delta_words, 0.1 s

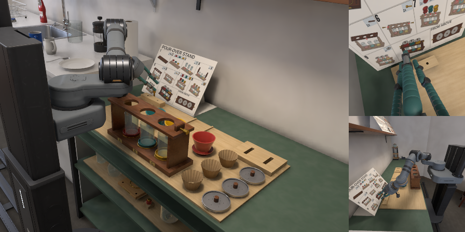R -84 629 1574, 59 71 39, 77 -35 -53, 36. Base. Camera 1500, 2 46 89, 100 -5 0

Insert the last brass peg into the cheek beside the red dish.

R right 4 down 16 tipaway 0 B500500500
